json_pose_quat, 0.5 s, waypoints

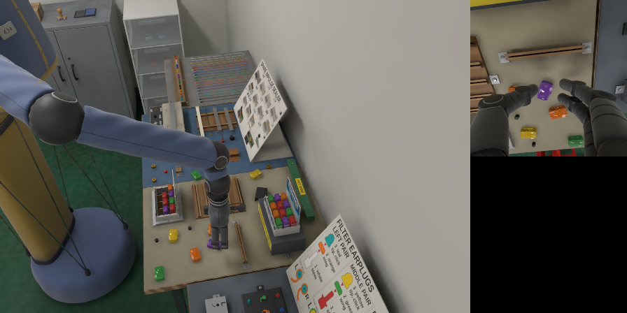R 881 -404 67, -2 -2 -100, 11 -99 1, 37, tips 0 -30 176, 15 29 178, -15 28 178. Base. Camera 1051 -1227 1188, -10 74 -67, 99 10 -3
{"arm": {"position": [0.881, -0.404, 0.067], "rotation": [0.008, 0.998, 0.054, -0.012], "gripper": 0.037, "thumb": [0.000, -0.030, 0.176], "index": [0.015, 0.029, 0.178], "middle": [-0.015, 0.028, 0.178]}, "base": [0.000, 0.000, 0.000]}

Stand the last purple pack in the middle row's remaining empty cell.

{"arm": {"position": [0.880, -0.402, 0.023], "rotation": [0.010, 0.998, 0.059, -0.010], "index": [0.015, 0.028, 0.178]}}
